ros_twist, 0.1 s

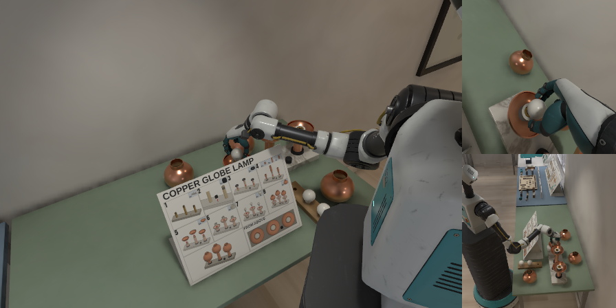R 471 -464 152, 0 0 -100, 98 -18 0, 49, tips 14 15 125, 24 79 126, 5 78 125, -9 40 61, -22 40 55. Base. Camera 159 333 857, 30 -71 -64, -93 -35 -5

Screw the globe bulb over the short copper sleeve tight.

twist: {linear: {x: 0.000, y: 0.000, z: 0.000}, angular: {x: 0.02, y: -0.03, z: 1.56}}
gripper: {position: 0.051}
thumb: {thumb_x: 0.000, thumb_y: 0.000, thumb_z: 0.000}
index: {index_x: 0.000, index_y: 0.000, index_z: 0.000}
middle: {middle_x: 0.010, middle_y: -0.005, middle_z: 0.000}
ring: {ring_x: 0.000, ring_y: 0.000, ring_z: 0.000}
little: {little_x: 0.000, little_y: 0.000, little_z: 0.000}
cmd_vel: {linear: {x: 0.000, y: 0.000}, angular: {z: 0.00}}
